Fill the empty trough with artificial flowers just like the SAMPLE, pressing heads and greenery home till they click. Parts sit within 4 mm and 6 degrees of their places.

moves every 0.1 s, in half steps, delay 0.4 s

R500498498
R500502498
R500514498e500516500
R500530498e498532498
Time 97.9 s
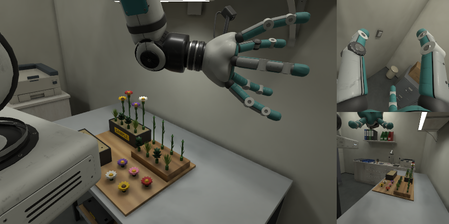C524 R554524352597507476475542413158t500410647i585472647m553573647r447573647l415472647e459432328

R500542498e500542500
R499548496e505544507
R501548496e507544507
R500542498e502542502
R500540498e500542500
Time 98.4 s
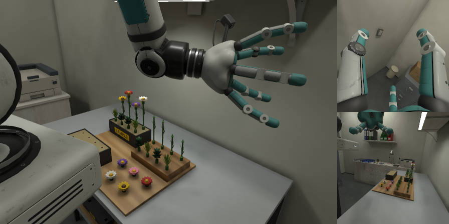C524 R554529352597507476475542413158t500410647i585472647m553573647r447573647l415472647e460435328

R498538498e498540500
R500540498e500540500
R500538498e498540500
R500538498e498540498
R498536498e496540497
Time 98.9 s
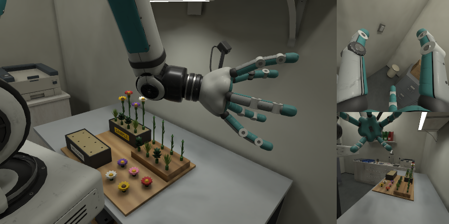C524 R554541352597507476475542413158t500410647i585472647m553573647r447573647l415472647e461447330

R500530498e493538493
R500518498e492526490
hold
hold
hold
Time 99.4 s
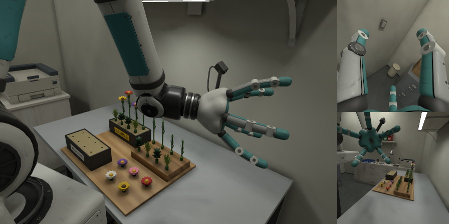C524 R554552352597507476475542413158t500410647i585472647m553573647r447573647l415472647e460458329

hold
hold
R497502491504504503500t500503500i497501500m498498500r502498500l503501500
R497508485507510507500t500506500i494502500m496495500r504495500l506502500
R492514478512516512500t500509500i491503500m495492500r505492500l509503500
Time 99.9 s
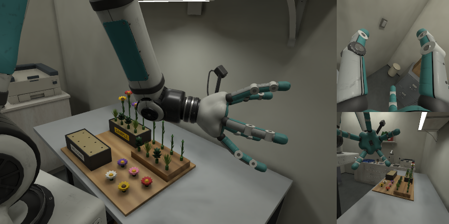C524 R554554352597507476475542413158t500410647i585472647m553573647r447573647l415472647e459462328

R488518476517520517500t500511500i490503500m494491500r506491500l510503500
R482522476519522518500t500509500i490503500m494491500r506491500l510503500
R479524482521522520500t500507500i490503500m494491500r506491500l510503500
R476524488523522520500t500505500i490504500m494491500r506491500l510503500
R475524492525520521500t500505500i490504500m493491500r507491500l510504500
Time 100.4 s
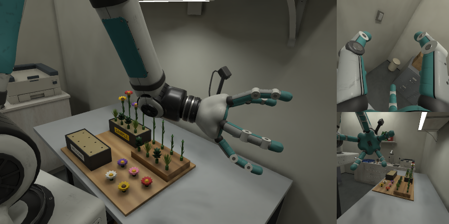C524 R552556349593515468464546418148t500418647i578475647m548566647r452566647l422475647e458461327

R472526497525520521500t500506500i496501500m497497500r503497500l504501500
R471526503527520519500t500507500i496501500m497497500r503497500l504501500
R470524511527518519500t500508500i497501500m498498500r502498500l503501500
R469522515527516519500i485505499m491487499r509487499l515505499
R468520521529514517500t500498500i500500499m500500499r500500499l500501500
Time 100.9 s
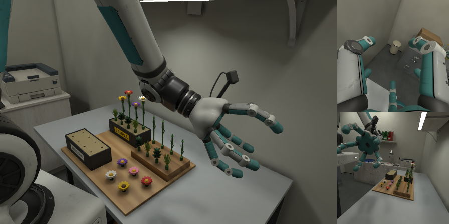C524 R546564345580540456441552438119t500429647i563480647m539553647r461553647l437479647e455460323

R469516525531514518500t500499500i501500500m501501500r499501500l499500500
R468514531531514518500t500501500i501500500m501501500r499501500l499500500
R469512535529514517500i502499500m501502500r499502500l498499499
R469508539532512516500l499499500
R470504543532512516500l498499500
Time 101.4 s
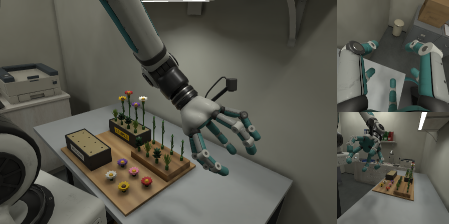C524 R536571350565564459424553464104t500435647i555482646m534547646r466547646l444482647e452459320

R469502547532512516500m501501500r499501500
R473498550534512514500
R474492554534512512500
R474488554534510512500
R476484557534510512500
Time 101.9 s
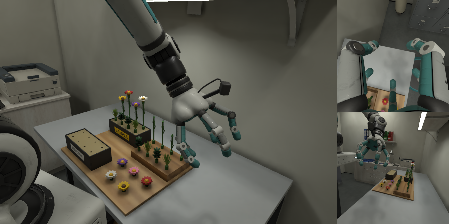C524 R527574362549583474413548489108t500437647i559481646m536550646r464550646l441481647e448458316

R477478559534510512500
R479474559534510512500
R481470560535510510500
R483466560535510510500
R483462560535510510500
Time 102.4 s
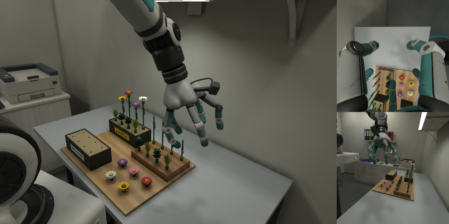C524 R519571378537593498408537513108t500437647i559481646m536550647r464550647l441481647e445457312

R486458556533510508500
R489458551531510508500
R493466537523508506500
R498476524516504503500
R498488510510502502500
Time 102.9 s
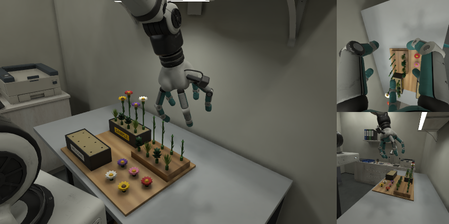C524 R514562396530592525408521532108t500437647i559481646m536550647r464550647l441481647e442457309

R500496502
hold
hold
hold
hold
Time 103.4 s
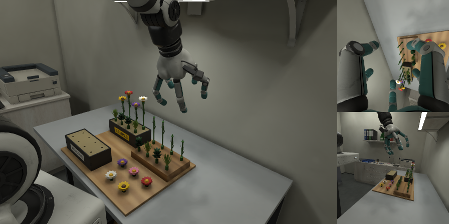C524 R512556404528588538409512539108t500437647i559481646m536550647r464550647l441481647e441457306

R501498496
R501498494
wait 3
R495510505498502502500t500503500i497501500m498497500r502497500l503501500
R490524512495504505500t500507500i493502500m496494500r504494500l506502500
R486540522490510508500t500510500i490503500m494492500r506492500l510503500
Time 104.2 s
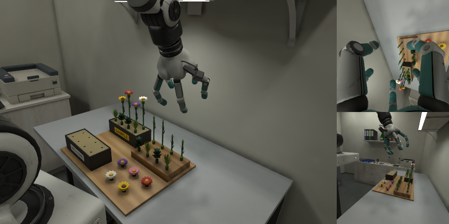C524 R512556404528588538409512539108t500437647i559481646m536550647r464550647l441481647e441457306

R483550526486516512500t500511500i489504500m493491500r507491500l511504500
R483556527483518513500t500511500i489504500m493490500r507490500l511504500
R486558524483520515500t500511500i489504500m493490500r507490500l511504500
R488558520483522517500t500511500i489504500m493490500r507490500l511504500
R489558518484522520500t500511500i489504500m493490500r507490500l512504500
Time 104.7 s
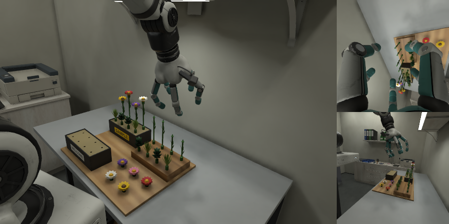C524 R510562408526591531411510544094t500445647i552483646m532544647r468544647l448483647e444457311

R489562516484520520500t500506498i493502498m496494498r504494498l507502498
R489566514486520520500t500519493i477507491m486480491r514480491l524507491
R489574514489520518500t500503500i499500500m499499500r501499500l501500500
R492580513489518516500t500502500i497501500m498498500r502498500l503501500
R494578509492512513500t500493503i508498504m505507504r495507504l492498504
